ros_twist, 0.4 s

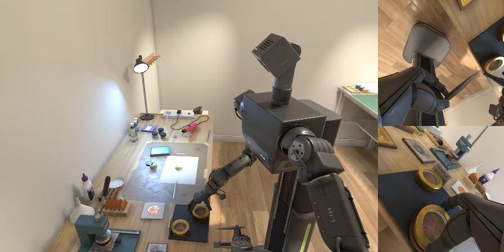R 316 -116 795, 0 0 -100, 100 -9 0, 81, tips 13 -10 103, 20 90 104, 5 89 105, -8 34 55, -18 33 50. L 236 120 911, -34 -94 0, 16 -6 99, 2, tips 12 -32 105, 20 -47 105, 5 -46 105, -8 -34 52, -18 -33 47. Base. Camera 549 702 1693, -20 -87 -46, -97 24 -3

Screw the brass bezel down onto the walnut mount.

right_twist: {linear: {x: 0.002, y: 0.002, z: 0.040}, angular: {x: 0.00, y: 0.00, z: 0.42}}
right_gripper: {position: 0.080}
right_thumb: {thumb_x: 0.000, thumb_y: 0.000, thumb_z: 0.000}
right_index: {index_x: 0.000, index_y: 0.000, index_z: 0.000}
right_middle: {middle_x: 0.000, middle_y: 0.000, middle_z: 0.000}
right_ring: {ring_x: 0.000, ring_y: 0.000, ring_z: 0.000}
right_little: {little_x: 0.000, little_y: 0.000, little_z: 0.000}
left_twist: {linear: {x: 0.000, y: 0.001, z: 0.000}, angular: {x: 0.00, y: 0.00, z: 0.00}}
left_gripper: {position: 0.000}
left_thumb: {thumb_x: 0.000, thumb_y: 0.000, thumb_z: 0.000}
left_index: {index_x: 0.000, index_y: 0.000, index_z: 0.000}
left_middle: {middle_x: 0.000, middle_y: 0.000, middle_z: 0.000}
left_ring: {ring_x: 0.000, ring_y: 0.000, ring_z: 0.000}
left_little: {little_x: 0.000, little_y: 0.000, little_z: 0.000}
cmd_vel: {linear: {x: 0.000, y: 0.000}, angular: {z: 0.000}}
